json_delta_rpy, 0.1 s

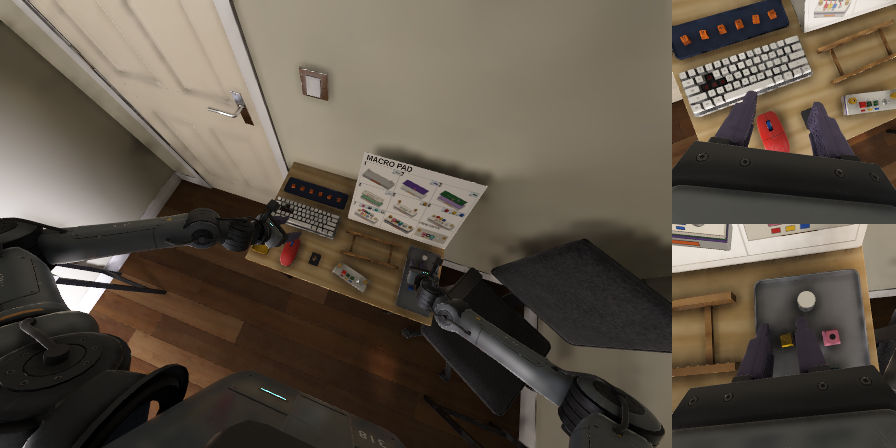R 479 -221 29, 62 6 -78, 9 -100 0, 28. L 405 250 201, 51 -29 -81, -50 -87 0, 60. Base. Camera 213 19 902, 34 12 -93, 34 -94 0

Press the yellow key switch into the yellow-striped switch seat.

{"right": {"grip": 0.00}}
